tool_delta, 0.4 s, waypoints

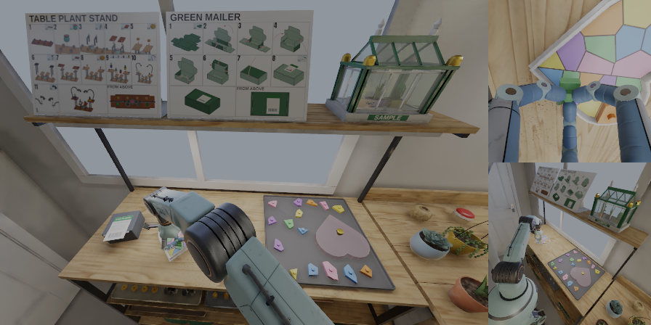R -284 676 371, 1 100 0, 45 0 89, 9, tips 0 -14 132, 10 6 131, -10 6 131. Base. Camera 722, 0 58 81, 100 0 0

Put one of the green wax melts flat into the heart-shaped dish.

R499500503500500501491t500506496i494495495m507496495
